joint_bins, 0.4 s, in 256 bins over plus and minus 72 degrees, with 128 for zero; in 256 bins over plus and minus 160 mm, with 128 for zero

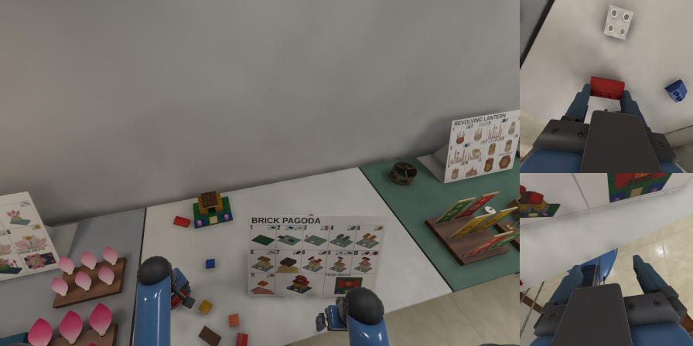R joints 2 -33 136 0 -103 0, 232 -221 72, 0 0 -100, -3 -100 0, 94. L joints 11 -18 121 0 -103 36, 316 263 40, 0 0 -100, 74 -68 0, 56. Torso joints 660. Base. Camera 110 0 846, 68 0 -73, 0 -100 0

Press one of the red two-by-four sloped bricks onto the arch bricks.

128 128 128 128 128 128 255 118 151 122 128 110 97 127 128 128 128 128
